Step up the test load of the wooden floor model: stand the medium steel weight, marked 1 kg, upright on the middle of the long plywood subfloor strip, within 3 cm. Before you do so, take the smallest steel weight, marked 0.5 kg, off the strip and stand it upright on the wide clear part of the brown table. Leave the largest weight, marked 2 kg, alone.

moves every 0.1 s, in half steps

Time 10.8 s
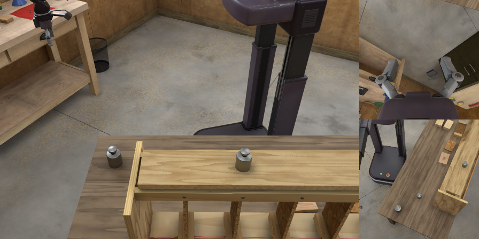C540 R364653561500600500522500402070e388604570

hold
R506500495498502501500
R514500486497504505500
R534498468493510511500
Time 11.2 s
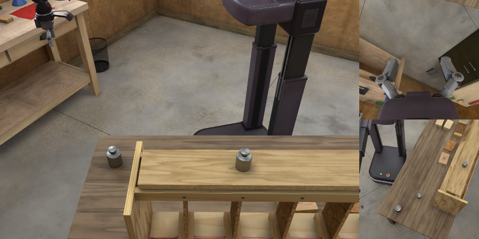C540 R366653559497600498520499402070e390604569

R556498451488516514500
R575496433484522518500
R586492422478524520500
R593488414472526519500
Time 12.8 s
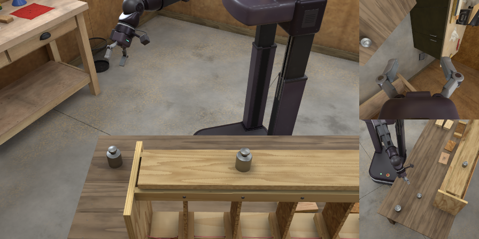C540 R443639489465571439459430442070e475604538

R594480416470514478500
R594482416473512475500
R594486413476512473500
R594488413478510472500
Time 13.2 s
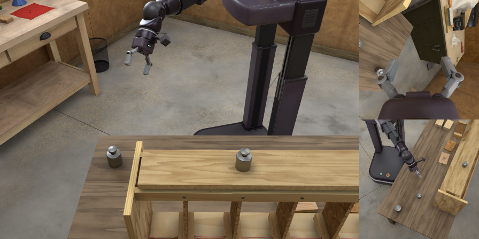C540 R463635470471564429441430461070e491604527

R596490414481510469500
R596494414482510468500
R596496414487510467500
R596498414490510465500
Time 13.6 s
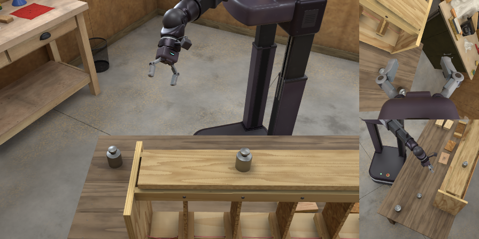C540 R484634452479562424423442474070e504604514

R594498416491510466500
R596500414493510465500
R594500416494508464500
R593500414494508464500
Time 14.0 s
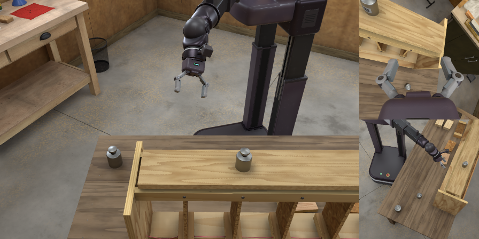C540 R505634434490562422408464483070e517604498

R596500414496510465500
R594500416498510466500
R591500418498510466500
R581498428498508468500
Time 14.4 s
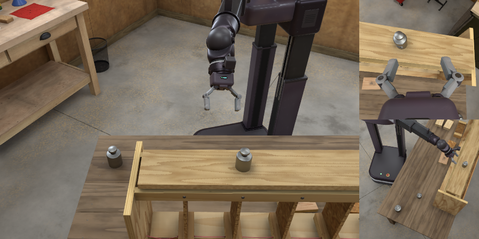C540 R525634416499562421401487491070e530604481

R567498442500506474500
R546500458501504482500
R530500474501502489500
R514498486501502494500
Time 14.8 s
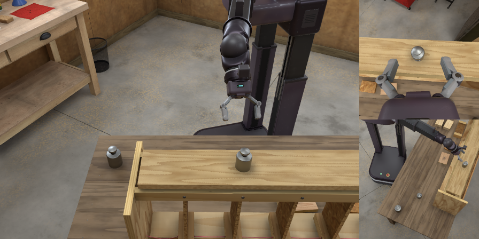C540 R534634408504562422400499494070e537604472

R505498496
hold
hold
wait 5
R497502500
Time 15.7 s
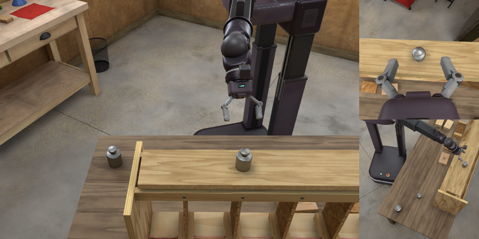C540 R534634408504562422400500495070e537604471

R497510500e497512500
R500524500e498526501
R500540500e500538500
R500552500e500544497
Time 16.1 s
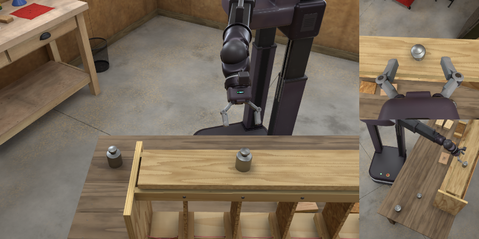C540 R534640408504562422400500495070e537609471

R500558500e499546496
R500554500e500544497
R500552500e499544498
R500550500e499544498
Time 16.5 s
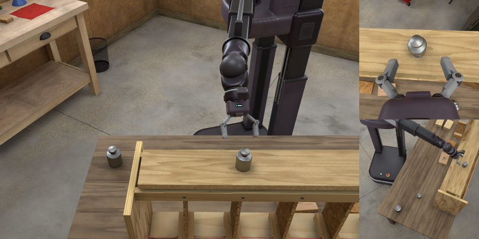C540 R534651408504563423400500495070e537619471

R500550500e499544498
R500546500e498544501
R500534500e498540504
hold
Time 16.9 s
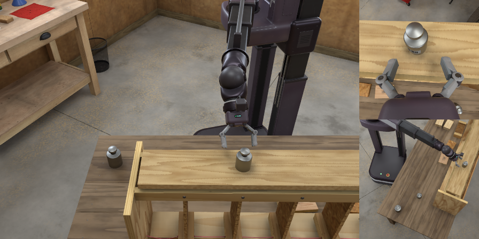C540 R534659408504562422400500495070e537628471

hold
hold
R501502492
R504504479502500499500
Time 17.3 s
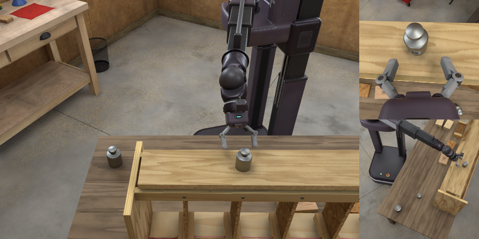C540 R535659407504562422400500495070e537629470

R507506464504498499500
R507506457506498501500
R505506458506498501500
R504504466504500499500
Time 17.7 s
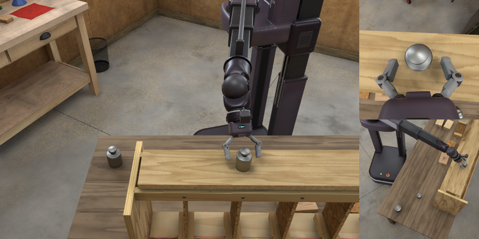C540 R536661398505565424400500493070e538629461

R501502479
R500500487
hold
R500500500501500502460
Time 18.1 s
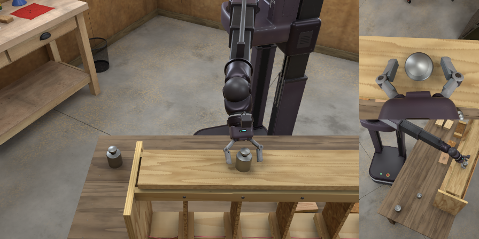C540 R536661395505565424400500494070e538629457

R500500500501500502460
R500498500500500500460
R500498500500500500460
R498498501500500500460
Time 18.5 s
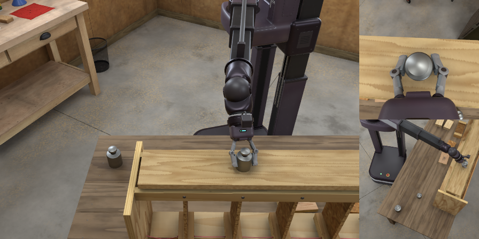C540 R536661396505565424400500494040e538629458

R500500500502500499460
R499500498502500499490
R499500498500500500490
R499500498500500500490
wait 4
R498494501497500500500
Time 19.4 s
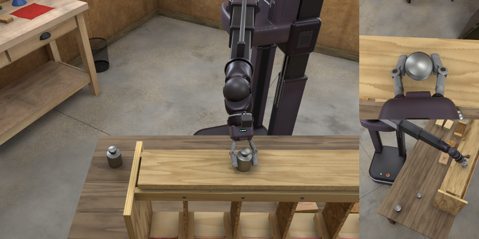C540 R536661396505565424400500494040e538629458

R498488504492500499500
R495478519484502500500
R493470539479502499500
R489472570483504498500
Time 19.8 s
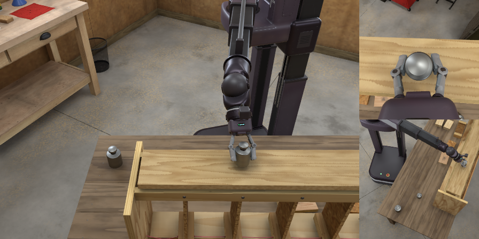C540 R535657399504558418400500495040e538629464

R485484594489506499500
R481492605494506499500
R481498605500506500500
R479502603503506500500
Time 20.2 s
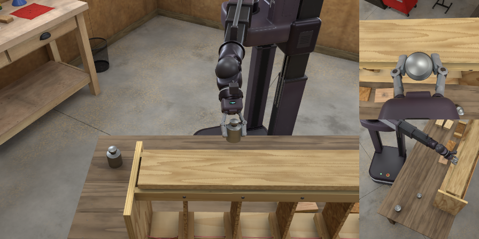C540 R531655420501554416400501499040e536629486

R481504602504506502500
R482506603506506501500
R481508605507506499500
R481510605507506499500
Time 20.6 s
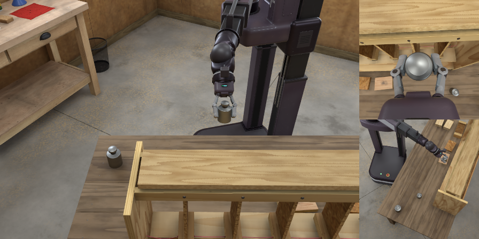C540 R527656442498557418400500503040e535629507

R481510602507506499500
R481512602508506501500
R481512602510506500500
R482512596509506498500
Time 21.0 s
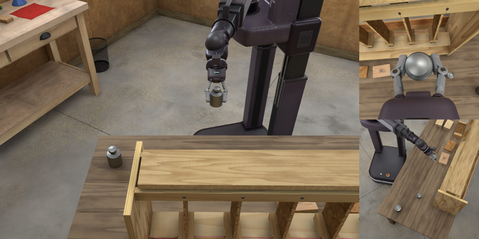C540 R523659464494561421400500508040e534629527

R484510589507506499500
R486508572507504499500
R491508556506504501500
R493506536
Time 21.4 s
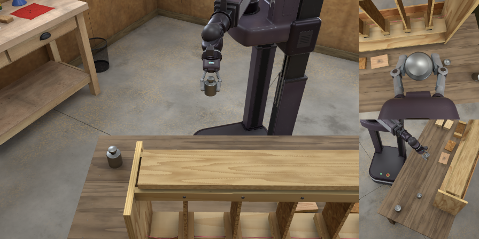C540 R520660481492565425401500511040e534629541

R496504524503502500500
hold
hold
R500498500
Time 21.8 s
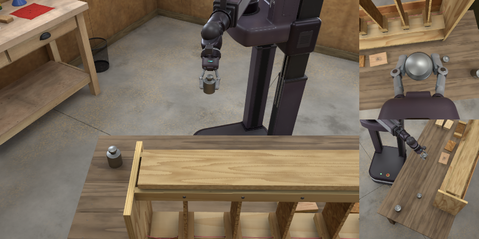C540 R520661483491566425401500512040e534629544

hold
hold
hold
R500502503
R500506503
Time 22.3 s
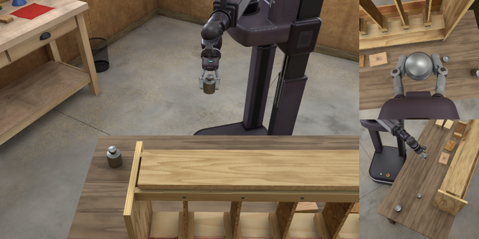C540 R520661484491566426401500512040e534629544

R500512503e500514503
R500518500e500522500
R500526500e500528500
R500532500e500534500
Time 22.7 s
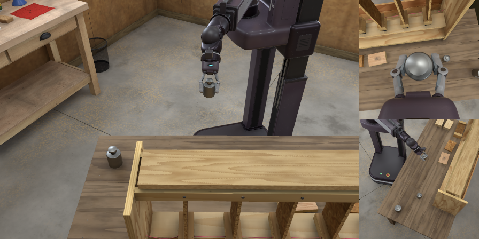C540 R520666483491566425401500512040e534633544

R500538503e500538500
R500544503e500542500
R501550502e499544498
R500556500e499546496
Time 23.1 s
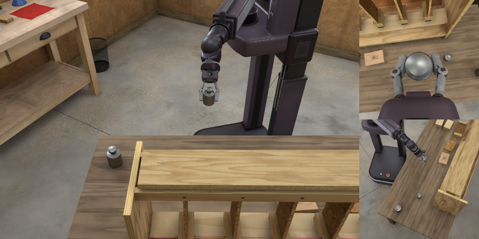C540 R520675484491567426401500512040e534642544

R500554500e498544497
R500550500e499544498
R500550503e500544500
R500552503e500544500
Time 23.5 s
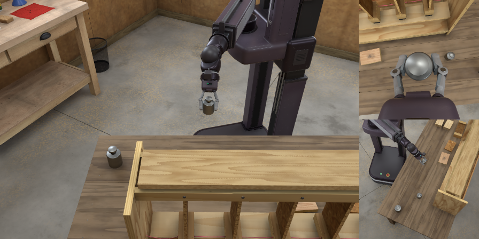C540 R520686484491567426401500512040e533652543

R501552502e500544500
R500550500e500544500
R500548500e500544500
R500550503e498544501
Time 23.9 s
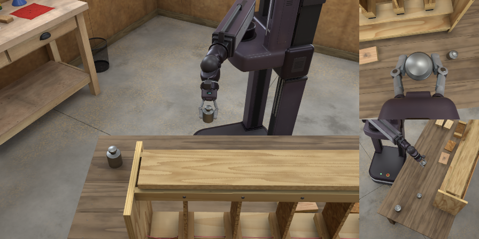C540 R520696483491567426401500512040e533662543

R500550503e500544500
R501550502e500544500
R500552500e499544498
R500552500e499544498
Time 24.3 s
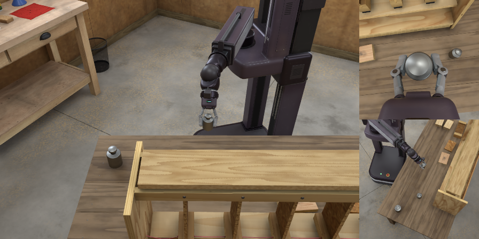C540 R520706483491567427401500512040e534672543

R500552503e499544498
R500550503e498544501
R501550502e500544500
R500550500e499544498
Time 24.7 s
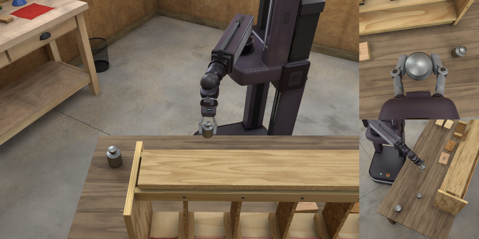C540 R520716484491567426401500512040e534682543

R500552500e499544498
R498552501e499544498
R500552503e500544500
R501550502e500544500
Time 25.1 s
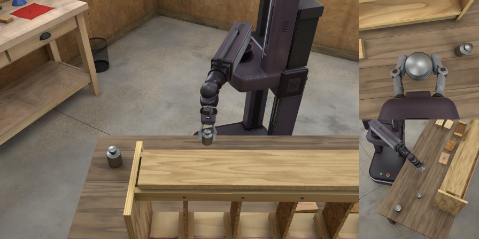C540 R520726484491567427401500512040e533692543

R501550502e500544500
R500550500e500544500
R498550501e500544500
R498552501e499544498
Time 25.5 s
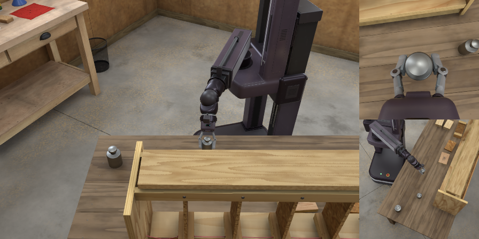C540 R520736483491567426401500512040e533702543

R501552502e500544500
R501550502e500544500
R501550502e500544500
R498550501e498544501
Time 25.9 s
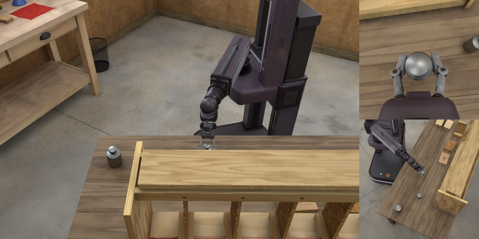C540 R520746484491567426401500512040e534712543

R500550500e500544500
R500548500e500544500
R501546502e500544503
R500542503e501544504
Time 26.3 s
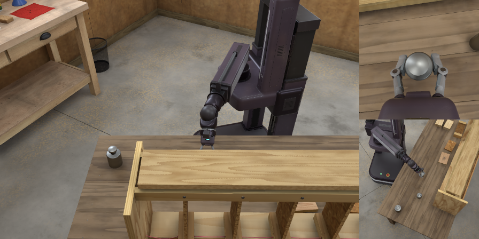C540 R520755483491567426401500512040e534722543

R500534503e499540506
R498524501e500528503
R500516500e500520500
R500510500e500514500
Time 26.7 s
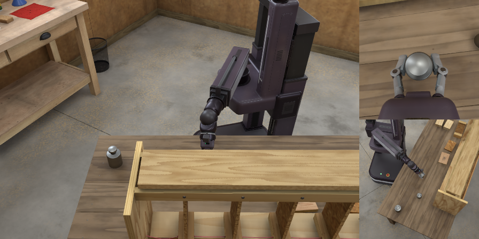C540 R520761483491566425401500512040e534728544

Re500508500
hold
hold
R501504502e500506503
R501516502e500520503
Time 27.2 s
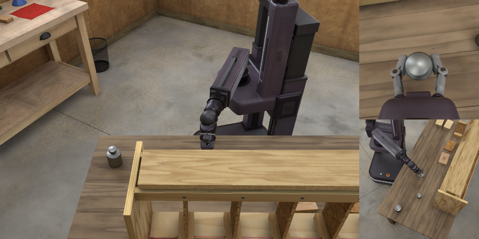C540 R520761484491566425401500512040e534729544

R500534503e500532500
R498548501e499542498
R500556500e499546496
R500554500e499544496
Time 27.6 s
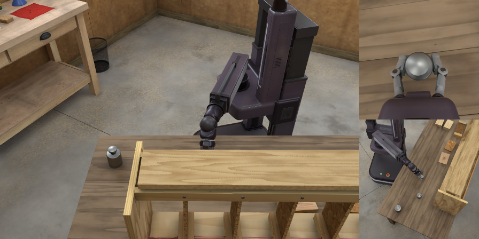C540 R520771483491567426401500512040e534737543

R501552502e499544498
R501546502e500544503
R500534500e499542506
Re500522503
